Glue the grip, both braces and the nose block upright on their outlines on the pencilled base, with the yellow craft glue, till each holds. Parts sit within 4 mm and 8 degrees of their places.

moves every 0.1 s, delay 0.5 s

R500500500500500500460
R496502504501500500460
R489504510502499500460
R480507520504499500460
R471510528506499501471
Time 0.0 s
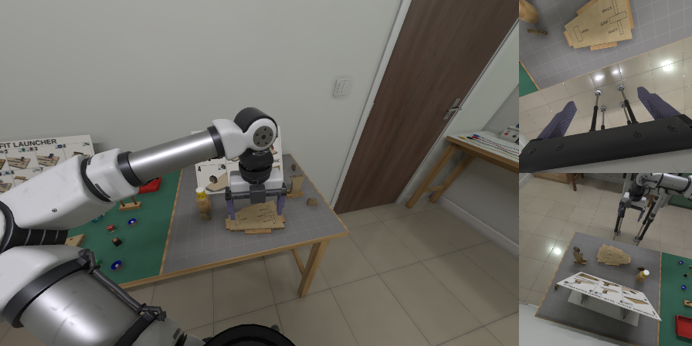C537 R498591324500600499599500513110e421548279

R464513534508498501500
R460515538509498502500
R458516540509498502500
R458515541509498502500e493514491
R458515541509498502500e494513493
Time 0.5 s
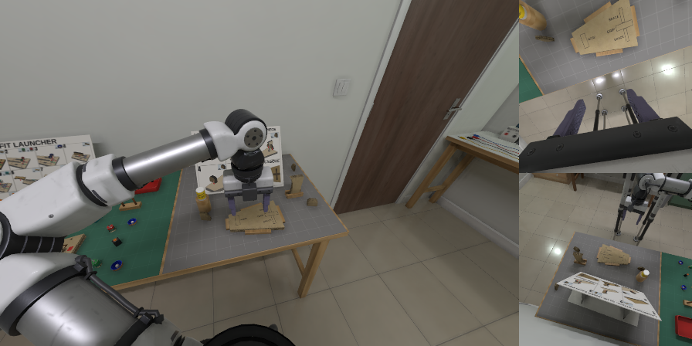C537 R492593330500600503599500514067e419550278

R458515541509497502500
R458515540509497502500
R458515540510498502500
R459514539509498502500
R461513537509498502500
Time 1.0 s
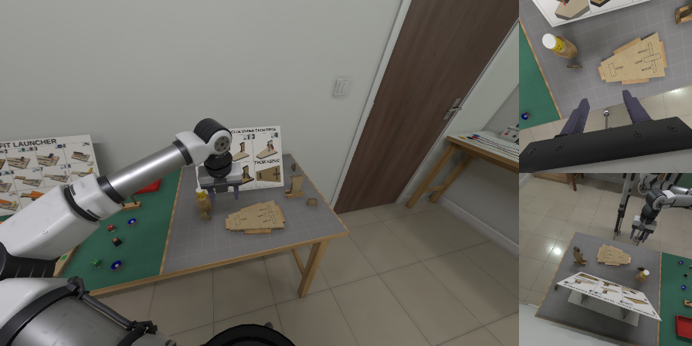C537 R471601351497598518598500517060e415559273

R467511533508498502500
R473509527506499502500
R480506520505499501500
R486504513504499501500
R493502507
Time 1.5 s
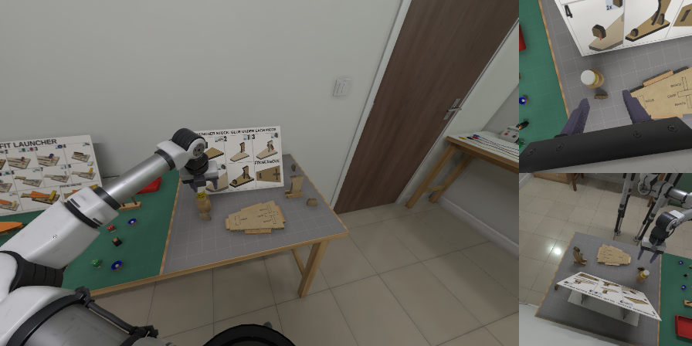C537 R449609371493594533598500521060e413568272

R498501503
hold
hold
hold
hold
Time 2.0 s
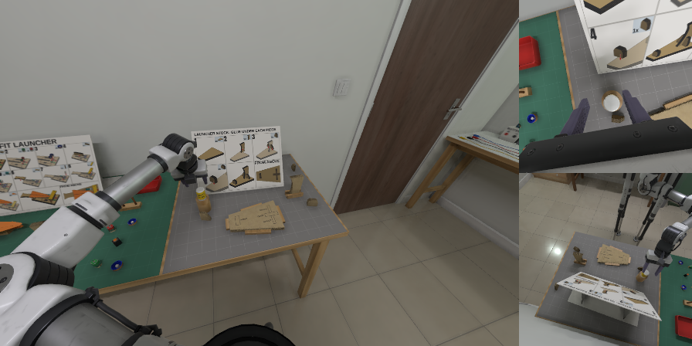C537 R437613382490591541597500523060e413572274

hold
R503509500
R506519500
R506527501
R504528501
R502523500
R500515500
R500508500
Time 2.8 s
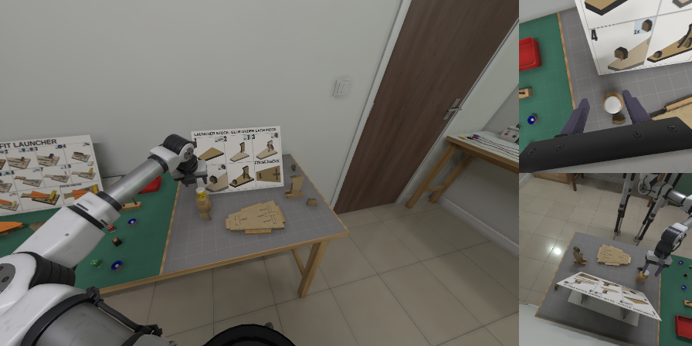C537 R437614383490591541597500523060e412573274

hold
hold
R500500500500500500468
hold
hold
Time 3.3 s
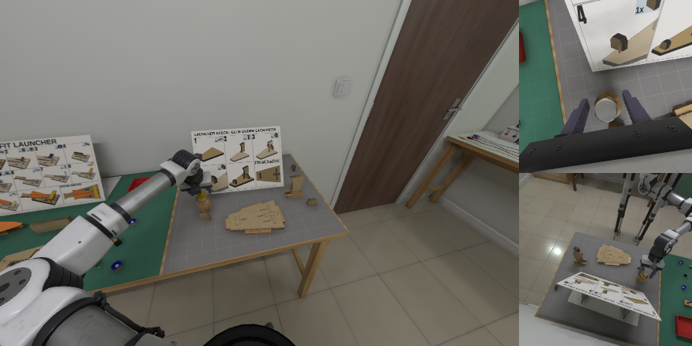C537 R439627383490591541597500523060e412578274

hold
hold
hold
hold
hold
R500489500500500500495
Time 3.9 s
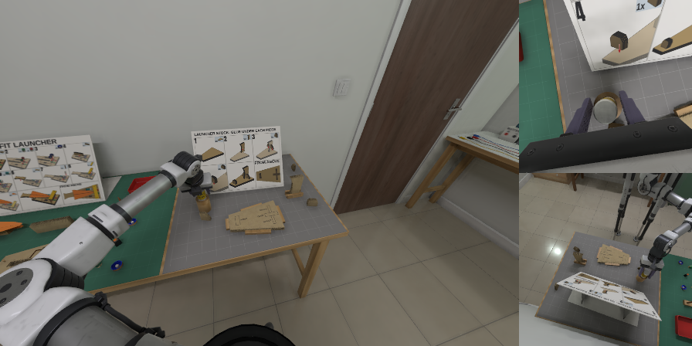C537 R439627383490591541597500523041e412579274

R500477499
R500462499e502483502
R503454499e503480503
R515456497
R529465495
R544485492
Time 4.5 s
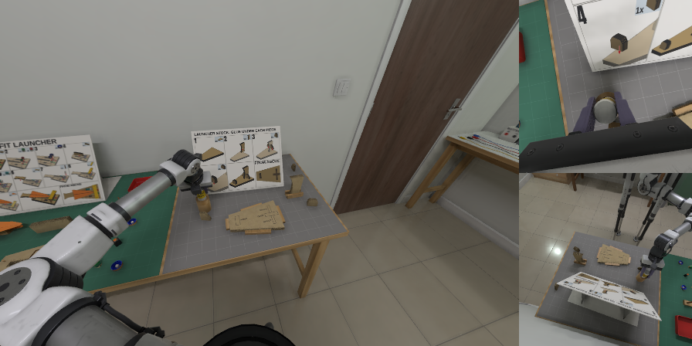C537 R439624383490591541597500523032e412578274

R554504490
R558515490
R559516490
R560515489e513500526
R559515489e515503529
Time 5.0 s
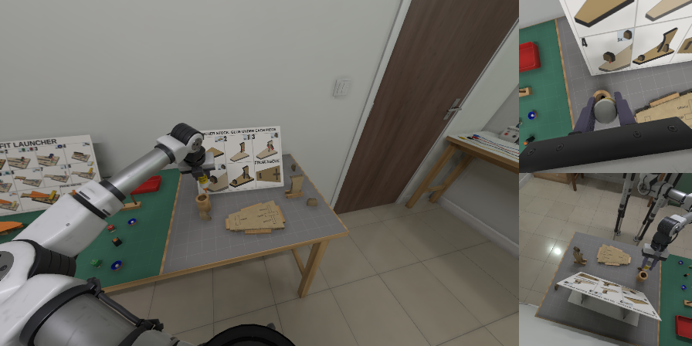C537 R448604381490590542597500524032e414568276

R557515489
R554514490
R546512491
R537509493
R526507495
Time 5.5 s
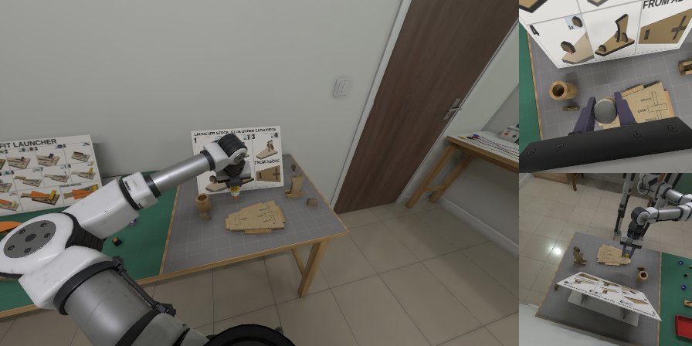C537 R479611376490590541597500524032e419565287

R517504497
R508502498
hold
R500500500
hold
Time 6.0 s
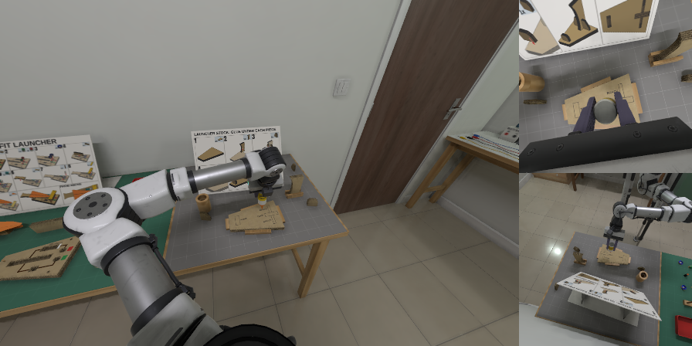C537 R503618371490591541597500524032e429565302

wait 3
R499509501
R498517502
R499518502
R502512501
R507506501
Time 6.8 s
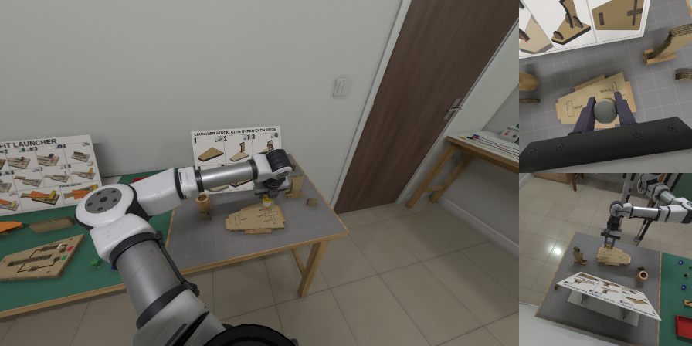C537 R506619370490591541597500523032e432565304

R512502502e507505509
R514500503
R514500503
R514499503
R514499504
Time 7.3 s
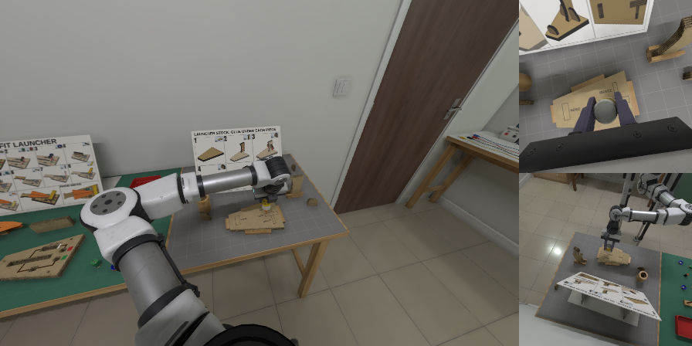C537 R506625371490591541597500523032e432568305

R514500504
R513499503
R508495502
R503491502
R492493509
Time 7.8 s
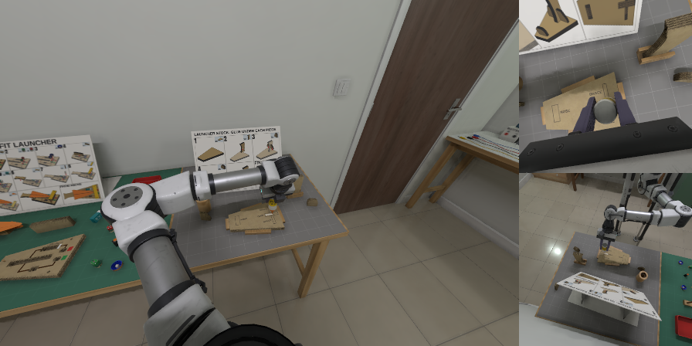C537 R513626372490591541597500523032e437569310

R483498518
R477501522
R479501520
R487504512
R496507502
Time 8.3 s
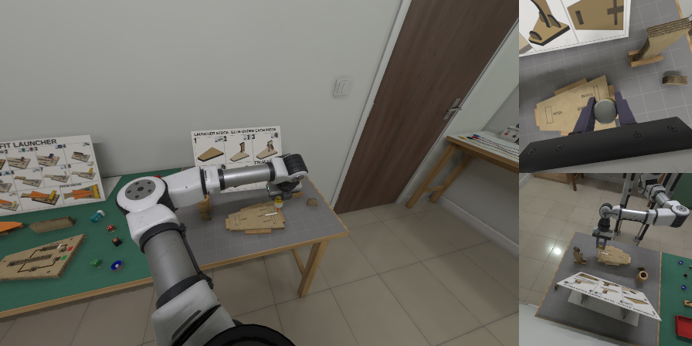C537 R518624374490591541597500523032e441568314

R502506492
R503502486
R504500483
R504500483e496503497
R504500483e496503497
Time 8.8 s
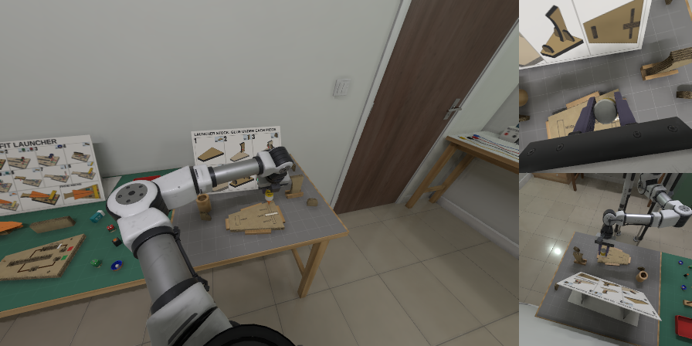C537 R509624383490591541597500523032e438569311

R504500483
R504500483
R504500483
R504500483
R504500483
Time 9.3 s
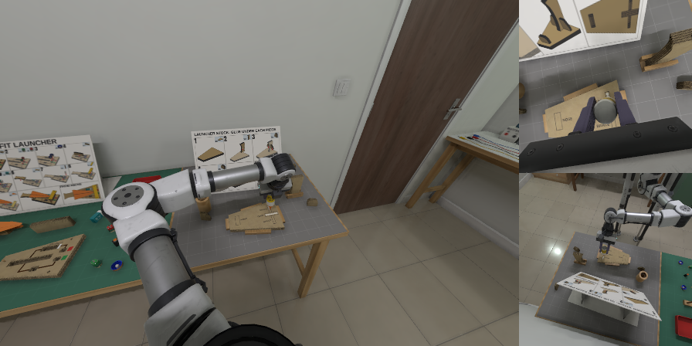C537 R511626376490590542597500523032e436569310

R504500483
R504499484
R503495489
R498492495
R483494498
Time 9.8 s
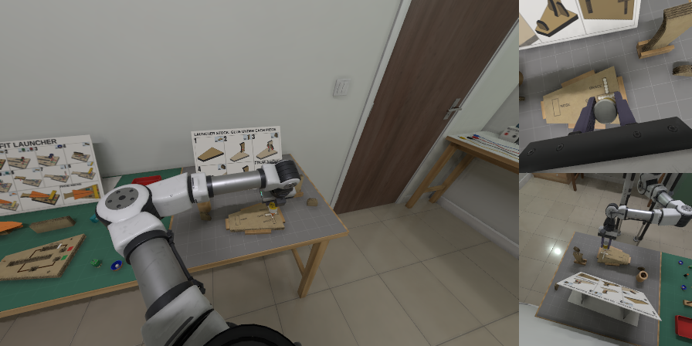C537 R513626367490590541597500523032e435569309

R467498499
R458500499
R457500499e473507465
R457500499
R457500499
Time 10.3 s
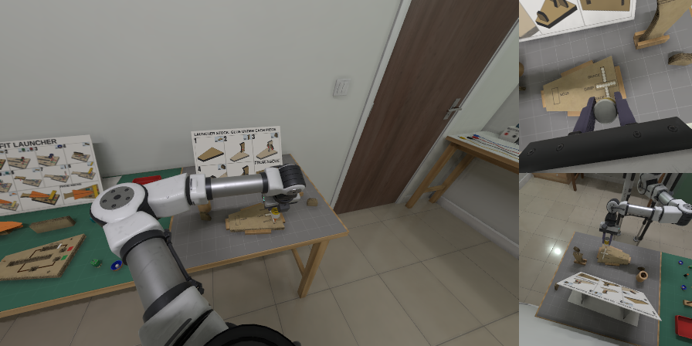C537 R514624361490591541597500523032e434567307

R457500499
R461501499
R475505500
R491508502
R498506507
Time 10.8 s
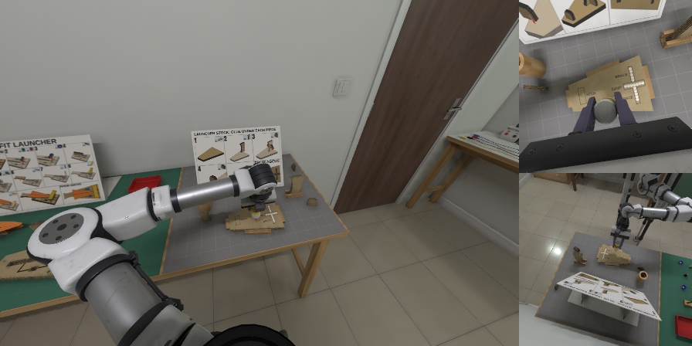C537 R493623360490591541597500523032e421569290

R498502511
R497499512
R497499512
R497499513
R497499512
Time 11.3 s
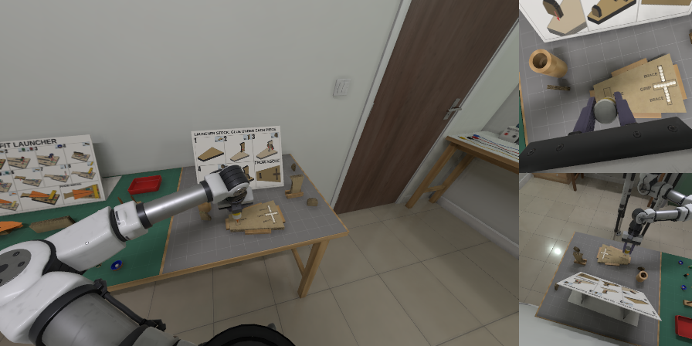C537 R478625360491591541597500523032e414571278

R498495508
R499490504
R500485502e501496501
R501484500
R501490500
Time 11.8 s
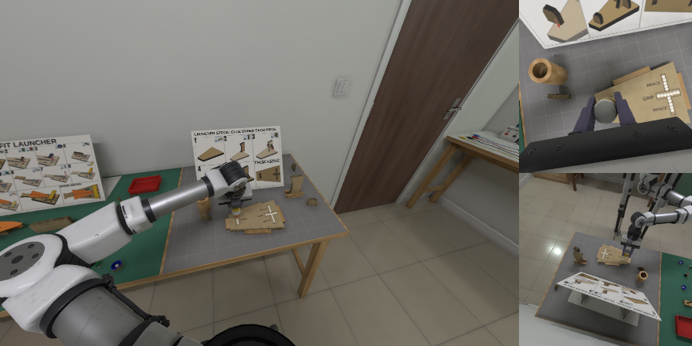C537 R476625366490591541597500523032e415571281

R500496500
hold
hold
hold
hold
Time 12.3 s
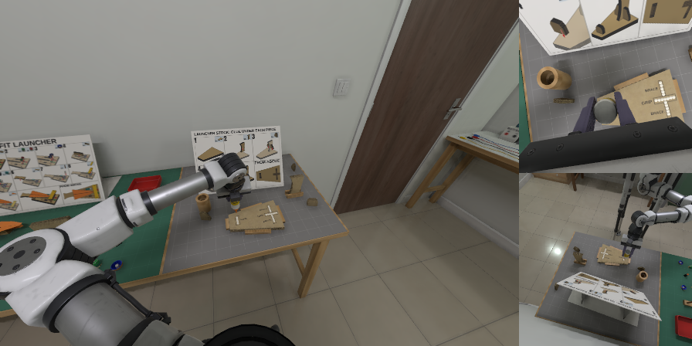C537 R476620369490591541597500523032e416569282

hold
R491497503
R480493507
R467488512
R458485516
R452483518
R450482519
R454484517
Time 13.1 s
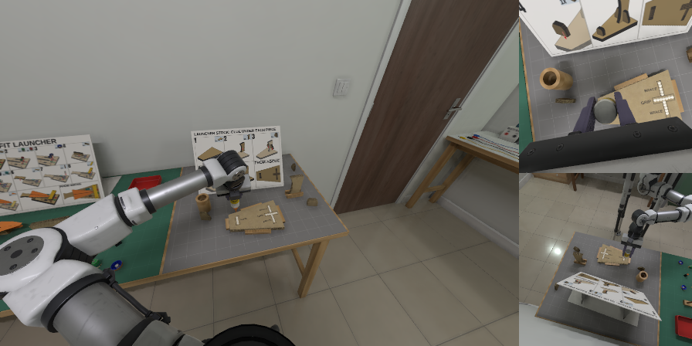C537 R475619369490591541597500523032e416568281

R460489515
R471503511
R483518507e498515501
R492527503
R498530501
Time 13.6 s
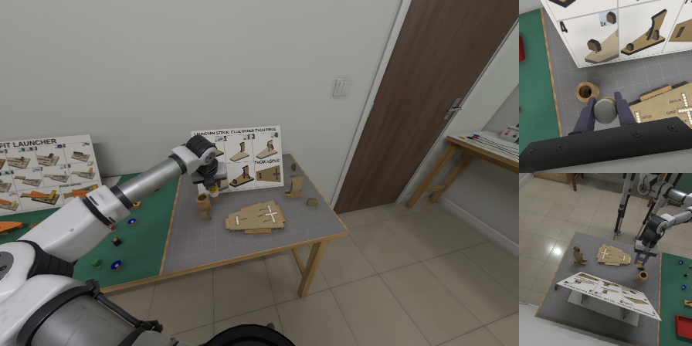C537 R453611378491591541597500523032e414567275

R500528500
R501524500
R500518500
R500513500500500500526
R500507500
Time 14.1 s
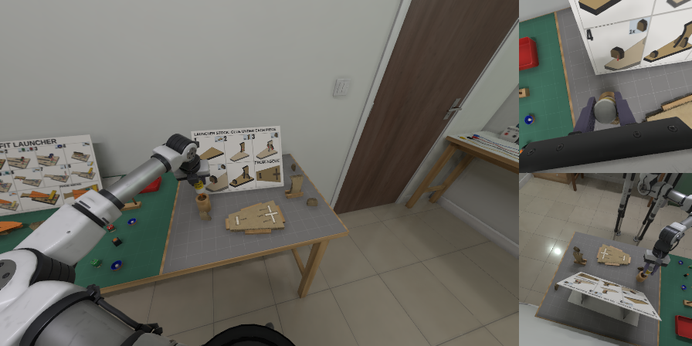C537 R439615383490591541597500523032e413572274

hold
hold
hold
hold
hold
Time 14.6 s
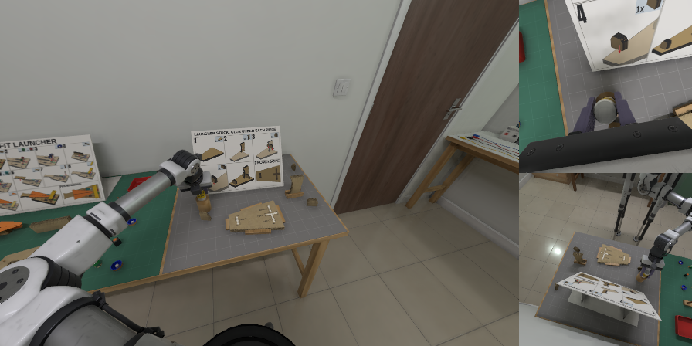C537 R439627383490591541597500523032e412577274

hold
R501490497
R502478493
R506466490500498500500
R512461491499495500489
R528468497496488499500
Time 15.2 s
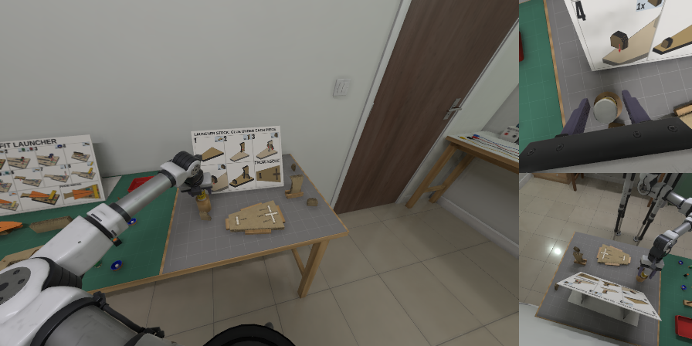C537 R439627383490591541597500523058e412578274

R544481504494481497500
R555494510494476496500
R559501512493474496500e533490556
R561504513493473496500
R561505514494472495500
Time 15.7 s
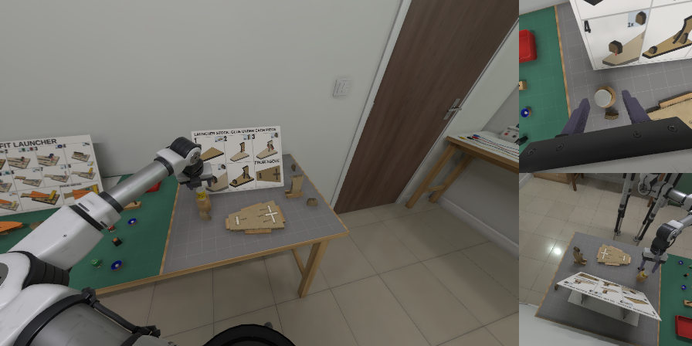C537 R443613379488591540596500529058e413570273

R561504514495472494500
R562504514496473493500
R562504514496473493500
R562504514497473493500
R562504515498473493500
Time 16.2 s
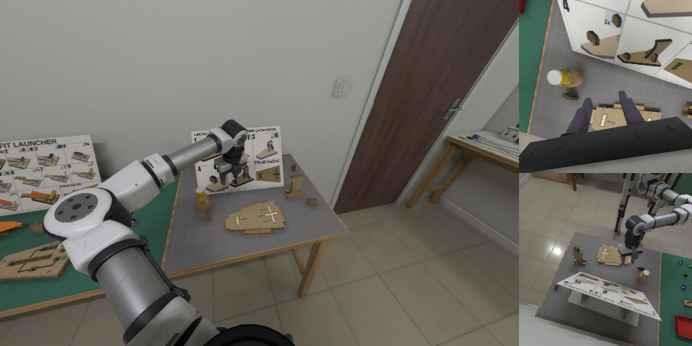C537 R473611385480596521573500568047e427562298

R562504515498473492500
R561504515499474492500
R557503514500475493500
R549503512501478494500
R539502511501483495500
